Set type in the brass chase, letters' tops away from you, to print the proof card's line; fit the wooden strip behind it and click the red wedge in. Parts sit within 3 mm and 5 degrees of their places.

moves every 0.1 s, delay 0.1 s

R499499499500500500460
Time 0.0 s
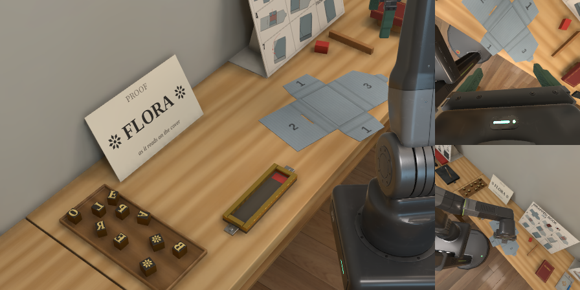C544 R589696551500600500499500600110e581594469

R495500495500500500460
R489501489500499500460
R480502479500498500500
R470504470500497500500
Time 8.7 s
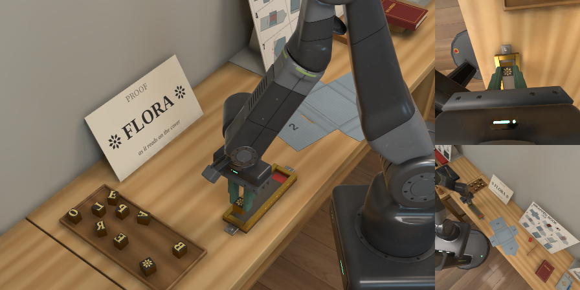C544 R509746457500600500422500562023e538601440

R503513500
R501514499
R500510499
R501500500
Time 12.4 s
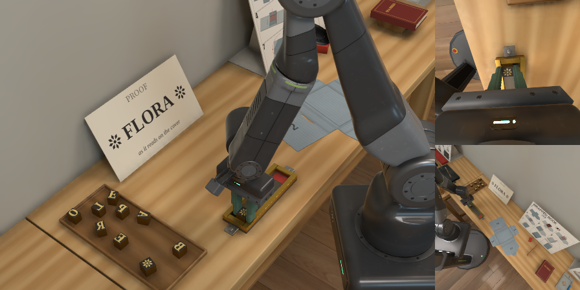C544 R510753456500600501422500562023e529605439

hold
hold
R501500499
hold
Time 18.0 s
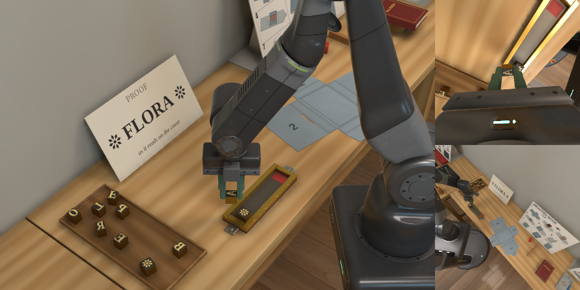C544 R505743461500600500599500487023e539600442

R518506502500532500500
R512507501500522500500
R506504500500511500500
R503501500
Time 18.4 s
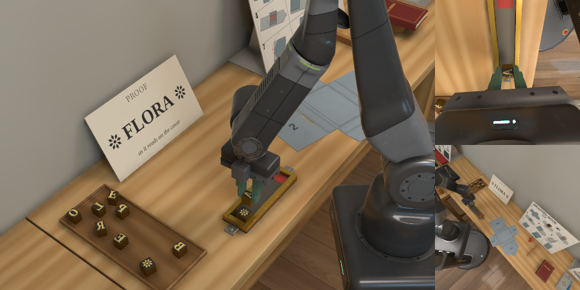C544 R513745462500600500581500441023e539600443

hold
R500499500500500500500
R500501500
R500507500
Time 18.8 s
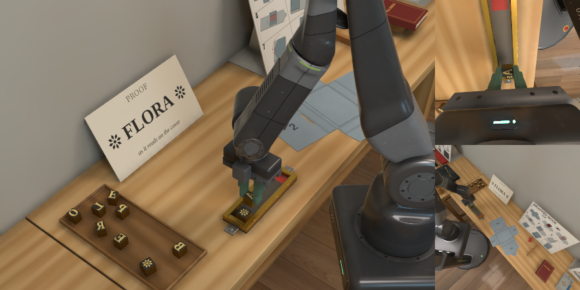C544 R513746462500600500579500438023e539600443

R501514500
R501515499
R501512498
R501506497
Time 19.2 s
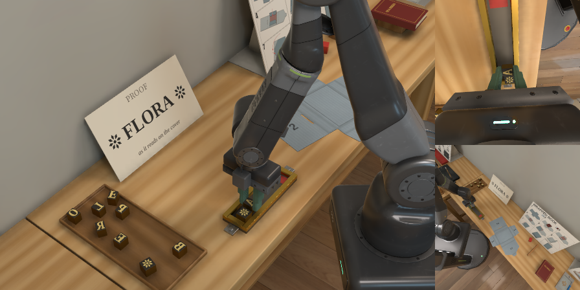C544 R514751462500600500579500438023e533603443

R501502496
R501501497
hold
hold
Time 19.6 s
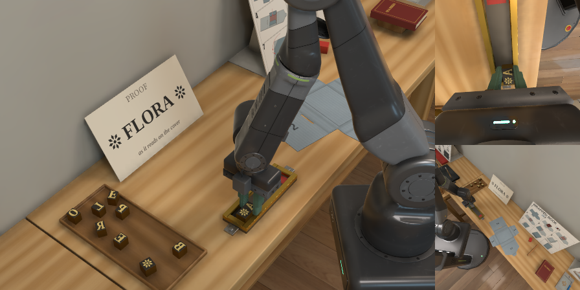C544 R514753461500600500579500438023e530605443

R501500499
hold
hold
R501500499500500500511
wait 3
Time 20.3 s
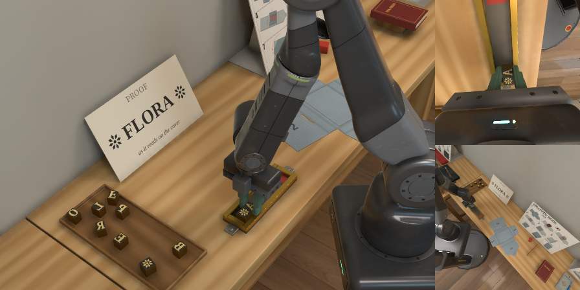C544 R514753461500600501579500438023e530605443

hold
hold
R500495500
R499487500500499500500
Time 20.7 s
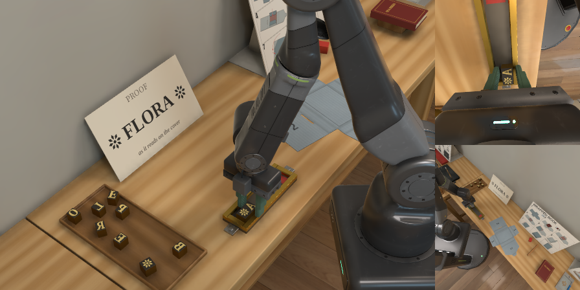C544 R514753460500600500579500438034e530605443

R490481498500489500500
R475480495500474500500
R462483493500462500500
R454488492500455500500
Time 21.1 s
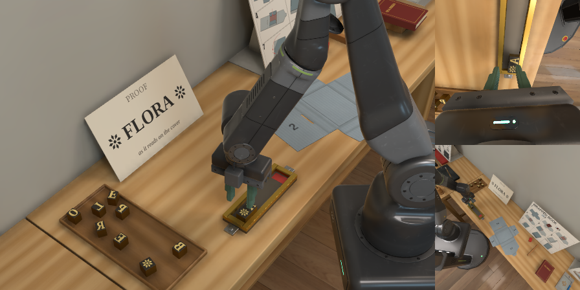C544 R506745459500600500592500461034e537601441

R450492492500452500500
R449494492500450500500
R449496491500450500500
R450497491500450500500
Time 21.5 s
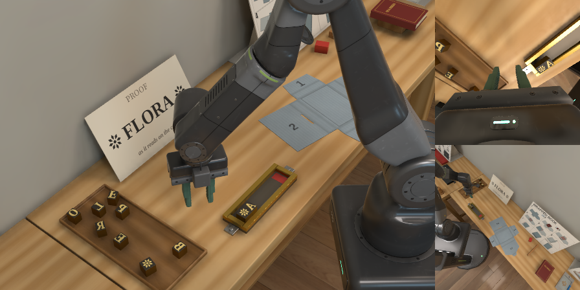C544 R484742456500600500594500533034e532604439

R450499492500450500500
R450500492500450500500
R450501491500450500500
R451502491499450501500
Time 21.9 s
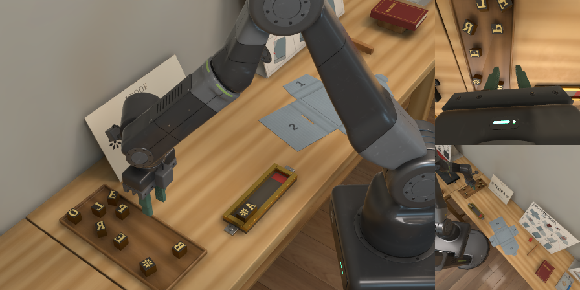C544 R461742452501600501546499589034e521611437

R454503492499453501500
R459505493500458500500
R467507495500467500500
R477509496500477501500
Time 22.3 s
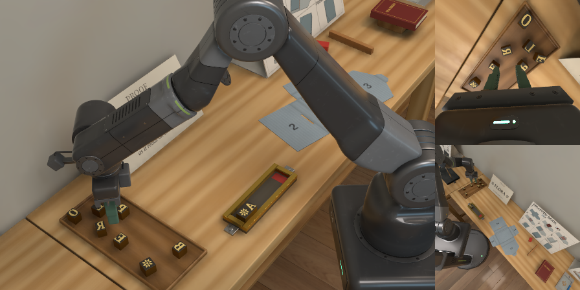C544 R442744449501600500480500598034e509621436

R487507498500486501500
hold
hold
hold
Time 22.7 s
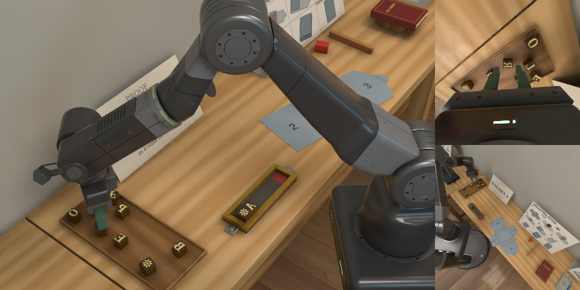C544 R437746449500600500463500593034e505626435

hold
R500509500500503500500
R499518501500505500500
R499518501
R500512500500501501500
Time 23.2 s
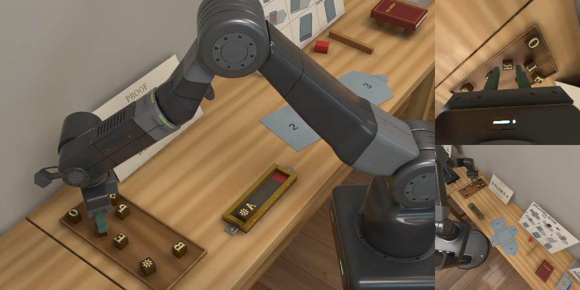C544 R436750449500600500467500594034e502628435

hold
R501501500
hold
R501499500500500500479
R501499500
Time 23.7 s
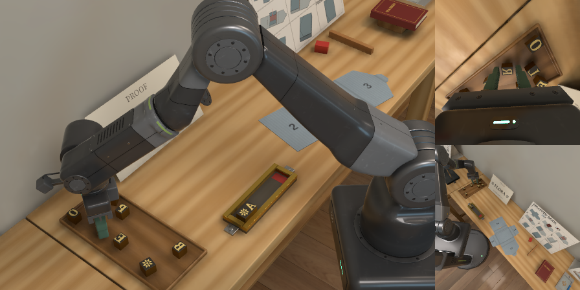C544 R436754449500600500468500595034e501630435

hold
hold
hold
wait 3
R501493500
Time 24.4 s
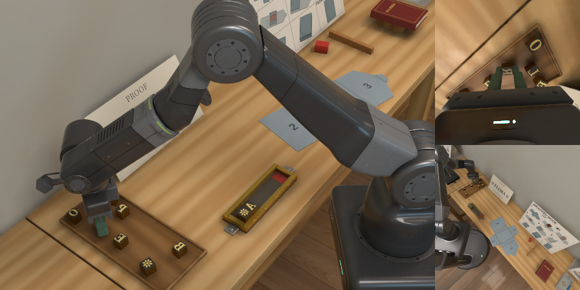C544 R436754449500600500468500595023e501630435

R502486500
R507478501500499500500
R516475503500497500500
R533478508500493500500
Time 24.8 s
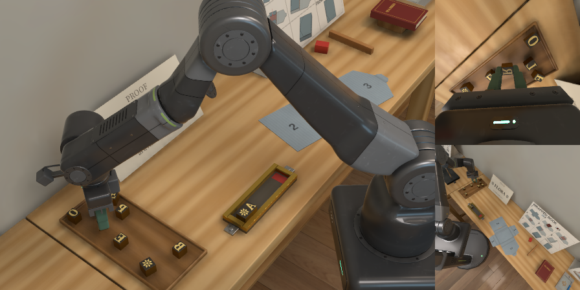C544 R438747449500600500467500594023e504626435

R550485511500490500500
R558490512500488500500
R559493513500488499500
R558496513500488499500
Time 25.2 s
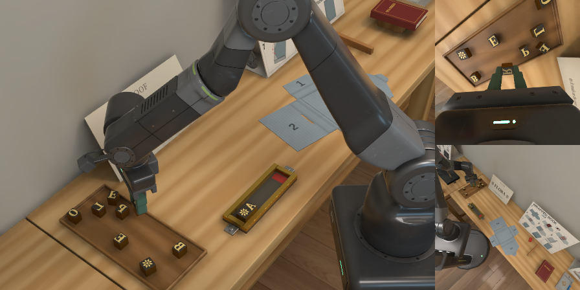C544 R460741454499600500453500588023e517614438

R558498513500488500500
R559499513501488500500
R559500512501488499500
R559501512500488499500
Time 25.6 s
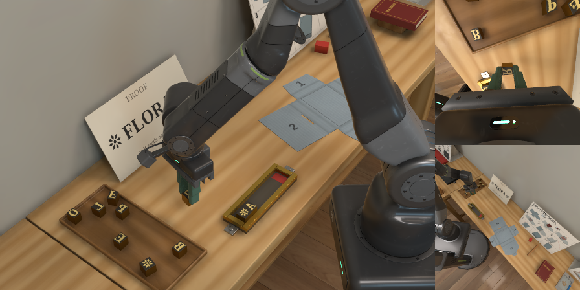C544 R485741459499600500437499578023e530605440

R558503513500488500500
R552505511500489500500
R544507509500491499500
R532508507500493499500
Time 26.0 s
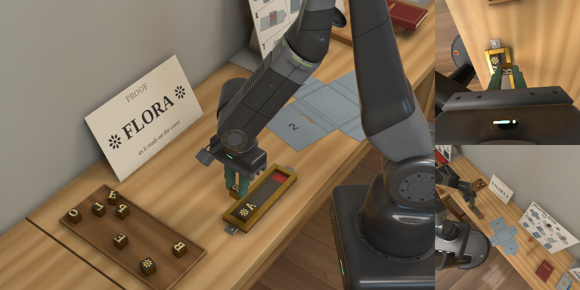C544 R509743464499600500425500566023e540600443

R521508504500496500500
R510505502501498500500
R503502500
hold
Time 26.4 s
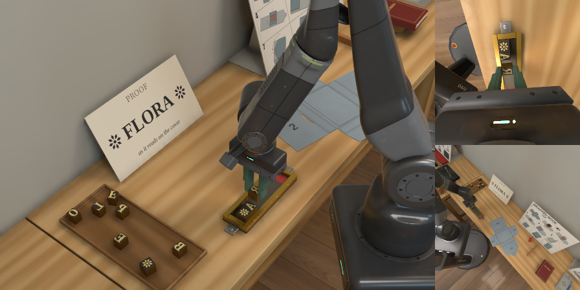C544 R516746465500600500421500561023e540600445

hold
R501507500
R501515500
R500516500
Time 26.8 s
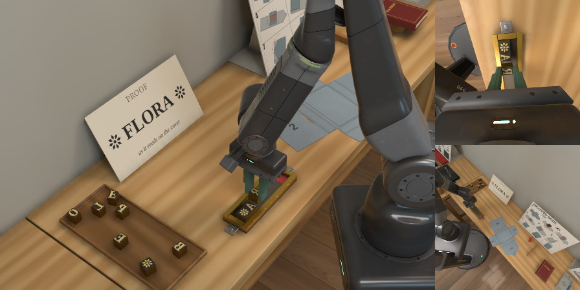C544 R517748465500600500421500562023e539601445

R500512499
R501506497
R502502495
R501501497
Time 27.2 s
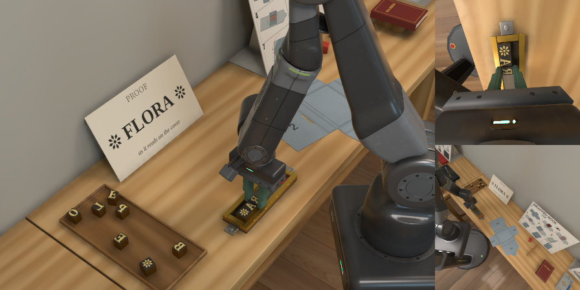C544 R516753465500600500421500562023e531604446

hold
R501501499499500500500
hold
hold
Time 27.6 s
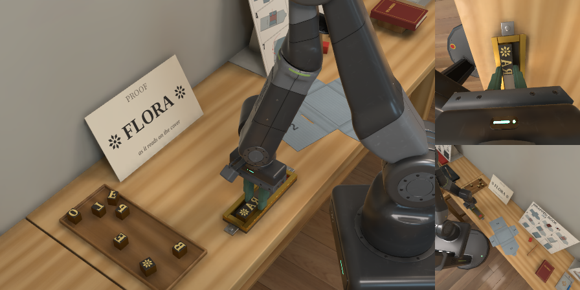C544 R517753464500600500421500562023e531605446

R501500499500500500511
hold
hold
hold
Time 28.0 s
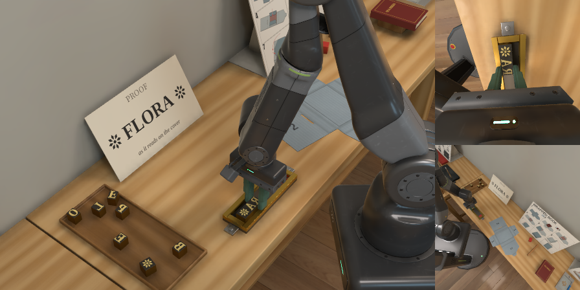C544 R517753464500600500421500562031e531605446

R500499499
R499491499
R495482499
R479478498500499500500
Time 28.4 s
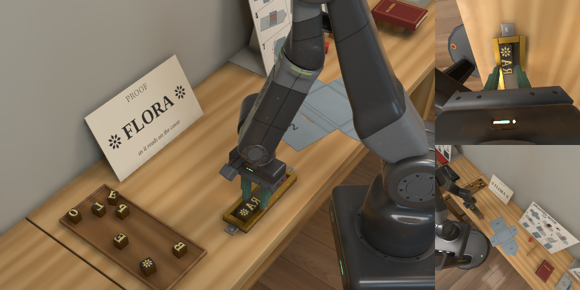C544 R516750464500600500421500562034e533604445

R461480497500498500500
R447485496500497500500
R439489495500497500500
R436492495500497500500
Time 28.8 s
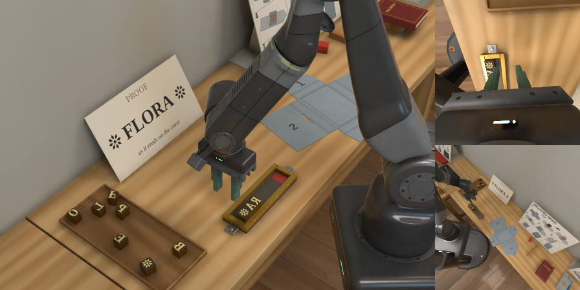C544 R498743463500600500419500559034e537601443

R436495495500497500500
R437497495500497500500
R437498495500497501500
R437499495500496501500
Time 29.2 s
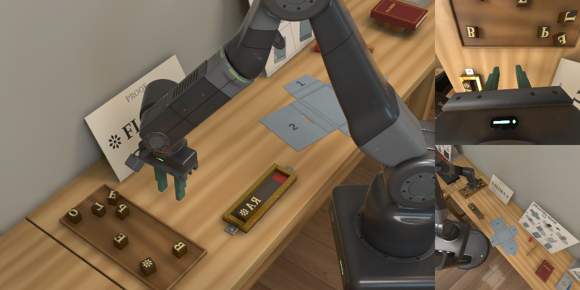C544 R469741461501600500417500555034e525608442

R437500495500496501500
R437502495500497501500
R438503495500497501500
R444505495500497500500
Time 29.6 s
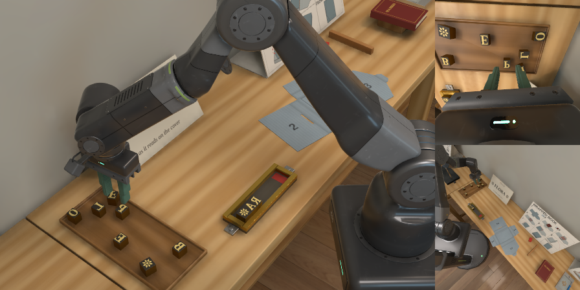C544 R441741459500600500414500551034e510620441

R453507496
R466509497500499501500
R479509498
R490506499500499501500
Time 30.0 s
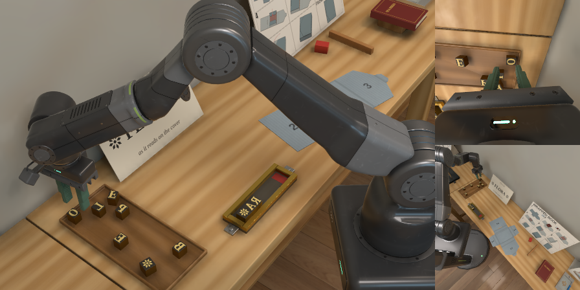C544 R422745458501600500412501548034e498634440

hold
hold
hold
hold
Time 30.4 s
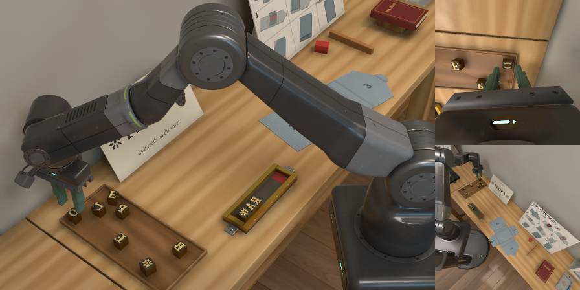C544 R421746458500600500412500548034e496636440

R501499500
R501498500
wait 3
R501502500500507500500
R501506500500513500500
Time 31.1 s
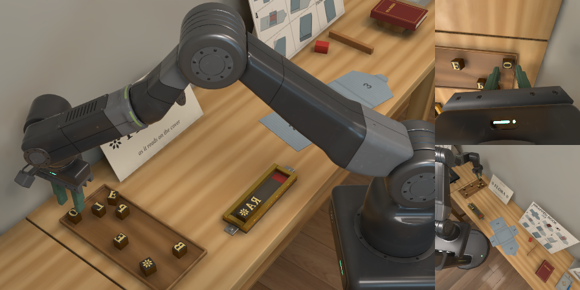C544 R421746458500600500412500548034e496636440

R501511500500510500500
R501514500500505500500
R502513500
R501510500
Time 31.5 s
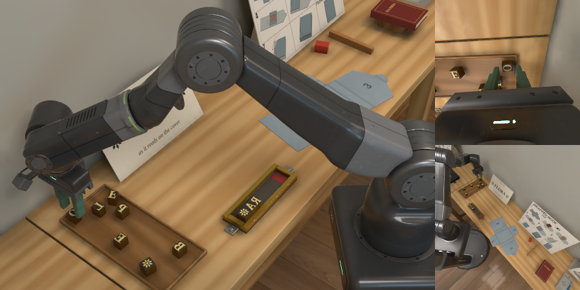C544 R421751458500600500420500559034e494638440

R501506500
hold
R501499500
R501499500500500501479
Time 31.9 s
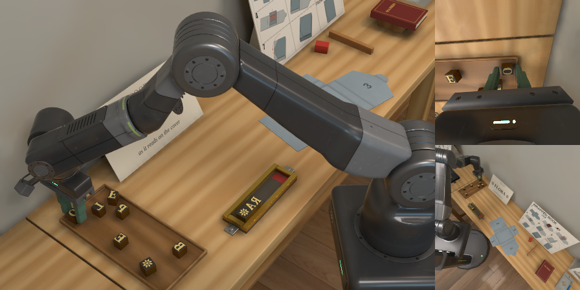C544 R421754458500600500420500560034e493640440

R501499500
hold
hold
hold
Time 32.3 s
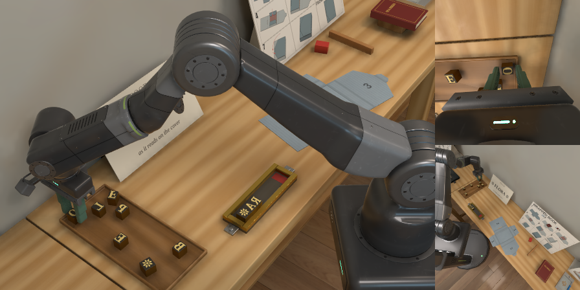C544 R421754458500600500420500560034e494640440

hold
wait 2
R501493500
R502485500
R508477501
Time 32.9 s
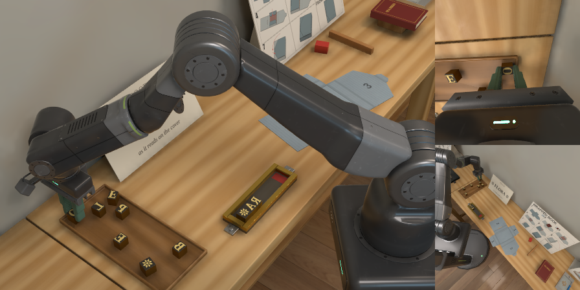C544 R421753458500600500420500560023e494639440

R518473502
R536477504
R553484506
R561489508
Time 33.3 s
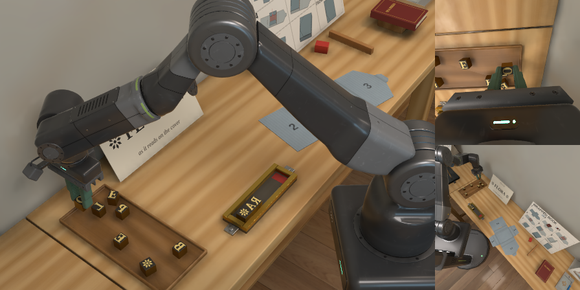C544 R429743459499600500420499560023e502629441

R562493508500501499500
R562496508
R563497508
R563497508
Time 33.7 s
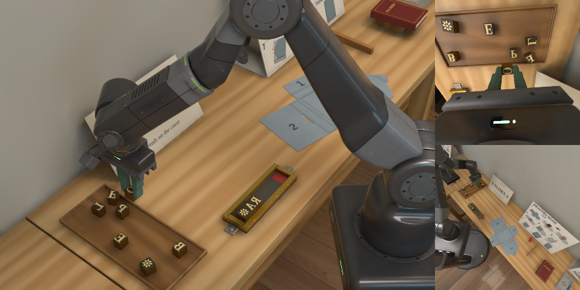C544 R456740462499600500420499560023e517614442

R563498507
R562500508
R562501508500501499500
R562503508
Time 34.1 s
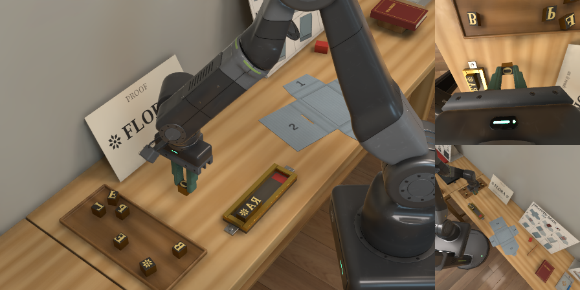C544 R483740465499600500420500560023e531604444

R561504507
R555506506
R547507506500501500500
R534509504
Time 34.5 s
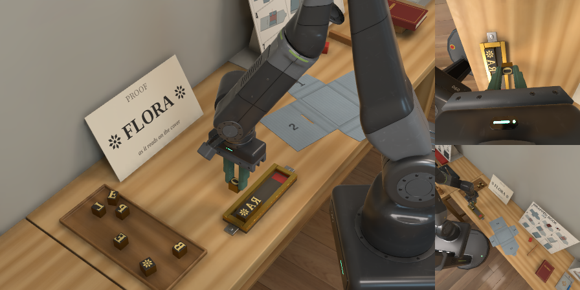C544 R509742468500600500421500561023e541599446

R522509502
R511506501
hold
hold
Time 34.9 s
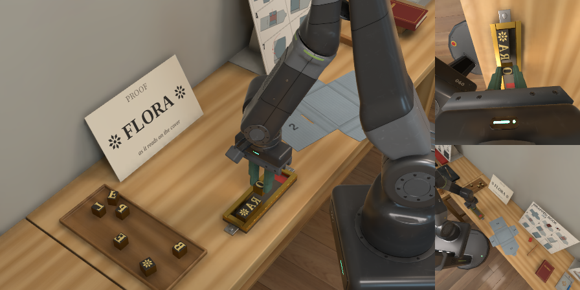C544 R519745469500600500421500562023e542599448

hold
hold
hold
R500500499
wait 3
R501508500
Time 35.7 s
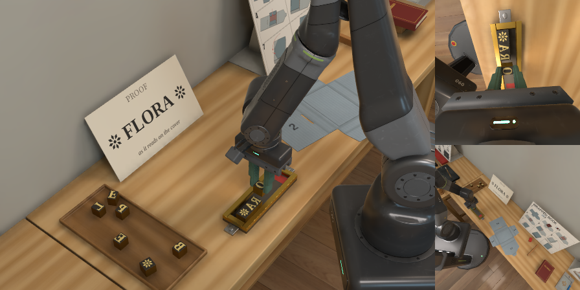C544 R519746469500600500421500562023e541600448

R501515500
R500516499
R500512498
R501506497
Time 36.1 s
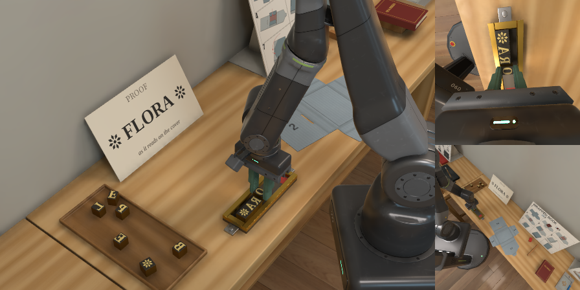C544 R519751469500600500421500562023e535603449

R502502496
R501501497
hold
hold
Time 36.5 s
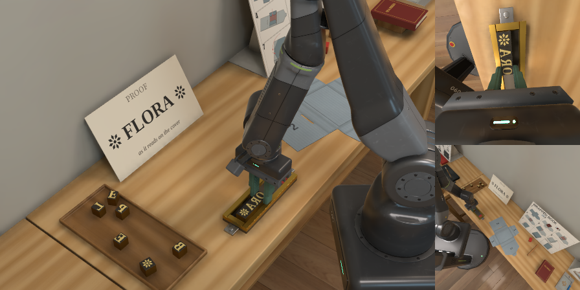C544 R520753468500600500422500562023e532604449

hold
R501500499500499500511
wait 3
R500500499
hold
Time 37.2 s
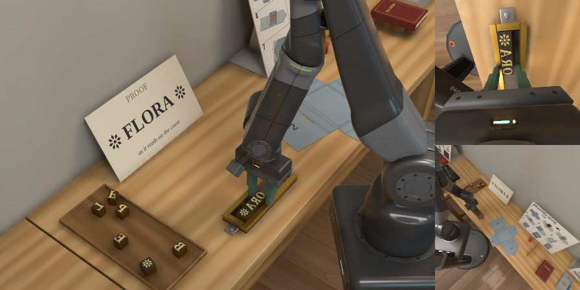C544 R520753468500600500421500561034e532605449

R500495500
R500487500
R490481499
R474480497
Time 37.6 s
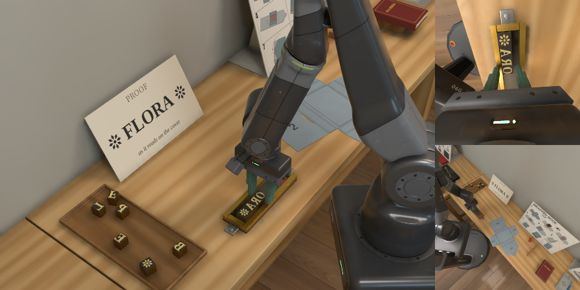C544 R519750468500600500421500561034e535603448

R458483496
R448487496500499500500
R443491495
R442494495500499500500
